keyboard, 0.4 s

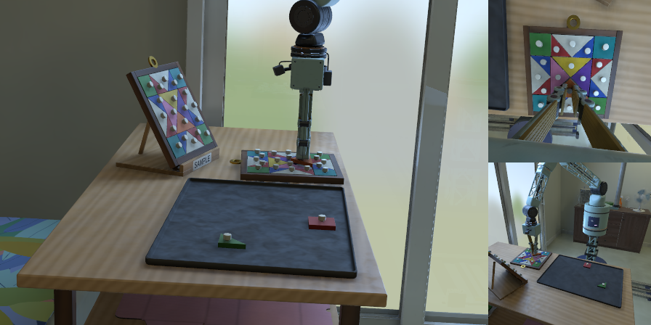R 172 477 2036, 0 100 0, 10 0 100, 13. Camera 1293, 1 25 97, 100 -4 0

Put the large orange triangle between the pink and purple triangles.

> d1 f10 x5
